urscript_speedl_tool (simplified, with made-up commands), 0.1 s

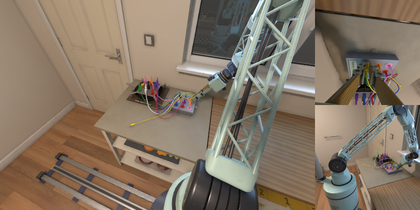R 295 686 772, -57 81 10, -35 -13 -93, 11. Base. Camera 1560, 0 71 71, 100 0 0

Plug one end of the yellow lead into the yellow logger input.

speedl(in_tool([0.001, 0.010, -0.001, 0.03, 0.02, -0.01]), a=5)
rq_move(225)
set_base([0.000, 0.000, 0.00])
